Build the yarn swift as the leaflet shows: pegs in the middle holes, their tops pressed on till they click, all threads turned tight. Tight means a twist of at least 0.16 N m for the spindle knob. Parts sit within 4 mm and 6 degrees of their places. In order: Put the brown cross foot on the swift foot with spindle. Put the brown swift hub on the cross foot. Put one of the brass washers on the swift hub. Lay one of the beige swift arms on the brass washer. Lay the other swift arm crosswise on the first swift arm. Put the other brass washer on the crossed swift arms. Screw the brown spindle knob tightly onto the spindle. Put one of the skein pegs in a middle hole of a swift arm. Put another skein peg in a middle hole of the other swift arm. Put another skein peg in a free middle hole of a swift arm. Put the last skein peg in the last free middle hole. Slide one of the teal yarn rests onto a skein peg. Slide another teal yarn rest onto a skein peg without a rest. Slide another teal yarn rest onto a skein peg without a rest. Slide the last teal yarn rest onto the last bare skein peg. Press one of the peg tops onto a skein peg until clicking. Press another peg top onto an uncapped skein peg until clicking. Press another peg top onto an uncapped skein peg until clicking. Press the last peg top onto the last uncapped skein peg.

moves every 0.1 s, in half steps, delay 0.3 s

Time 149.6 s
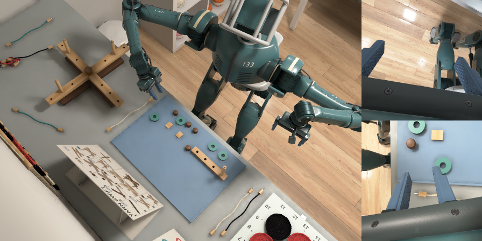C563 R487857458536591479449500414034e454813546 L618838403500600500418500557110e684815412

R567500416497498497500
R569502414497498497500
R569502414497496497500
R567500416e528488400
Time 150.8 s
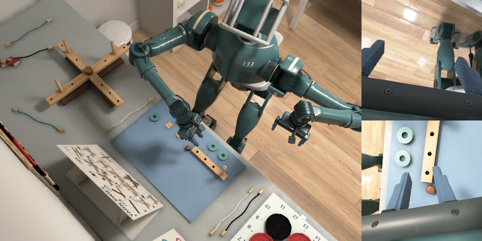C563 R532858403543588479456500410034e466807480 L618838403500600500418500557110e684815412

R553500431496498499500
R535500451496498499500
R514500479
hold
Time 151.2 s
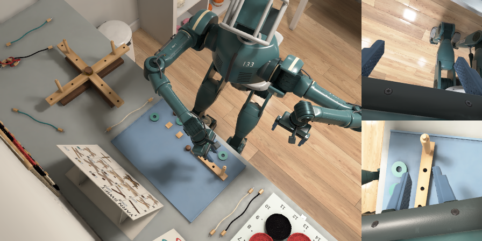C563 R546858386545587480457501410034e482809463 L618838403500600500418500557110e684815412

R498500500
hold
R505512495
R515534491502500500500
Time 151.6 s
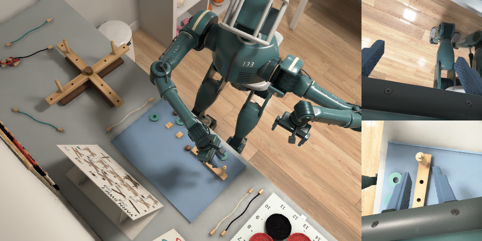C563 R550858381546586479458500409034e488810459 L618838403500600500418500557110e684815412

R524554487
R529560485
R531558485
R530554487
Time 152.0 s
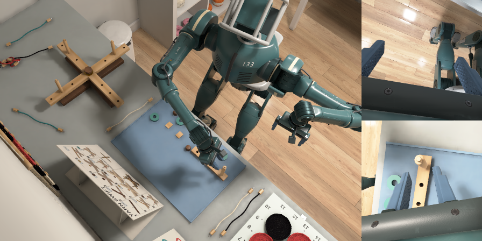C563 R552863380545587480458501409034e490812458 L618838403500600500418500557110e684815412

R521540491500500500500
R509518496
hold
hold
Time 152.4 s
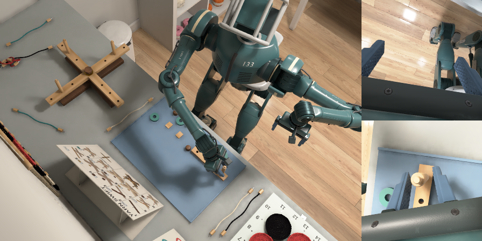C563 R558875377545587480458501409034e497819454 L618838403500600500418500557110e684815412

R498500500500500500474
hold
hold
hold
hold
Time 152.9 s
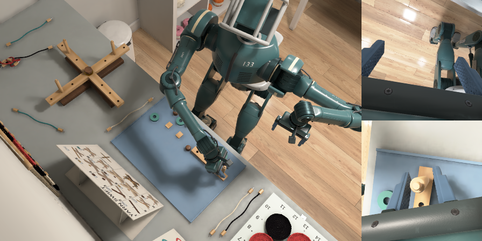C563 R559876377545587480458501409027e498820454 L618838403500600500418500557110e684815412

hold
R500494502
R495468505
R487442511
